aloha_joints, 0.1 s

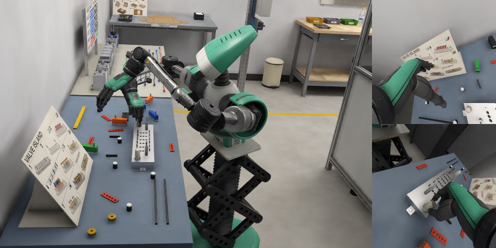R joints 111 87 -99 122 125 -72 -61, 371 -243 74, 0 2 -100, -1 100 2, 7, tips 14 32 124, 17 61 126, 6 45 70, -10 42 62, -21 40 56. L joints 116 25 -70 84 70 -98 55, 569 54 302, 0 0 -100, -100 0 0, 96, tips 15 12 123, 21 -106 124, 4 -106 125, -13 -107 122, -28 -104 102. Torso joints 215. Base. Camera 925 1389 897, -40 -80 -44, -91 42 7
[2.023, 0.434, -1.227, 1.467, 1.230, -1.717, 0.952, 1.00, 0.015, 0.012, 0.123, 0.021, -0.106, 0.124, 0.004, -0.106, 0.125, -0.013, -0.107, 0.122, -0.028, -0.104, 0.102, 1.944, 1.522, -1.735, 2.121, 2.176, -1.253, -1.068, 0.07, 0.014, 0.032, 0.124, 0.017, 0.061, 0.126, 0.006, 0.045, 0.070, -0.010, 0.042, 0.062, -0.021, 0.040, 0.056, 0.215, 0.000, 0.000, 0.000]

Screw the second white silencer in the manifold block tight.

[2.024, 0.433, -1.227, 1.467, 1.230, -1.717, 0.953, 1.00, 0.015, 0.012, 0.123, 0.021, -0.106, 0.124, 0.004, -0.106, 0.125, -0.013, -0.107, 0.122, -0.028, -0.104, 0.102, 1.944, 1.525, -1.735, 2.123, 2.175, -1.255, -1.068, 0.07, 0.016, 0.028, 0.124, 0.015, 0.063, 0.126, 0.006, 0.045, 0.070, -0.010, 0.042, 0.062, -0.021, 0.040, 0.056, 0.215, 0.000, 0.000, 0.000]
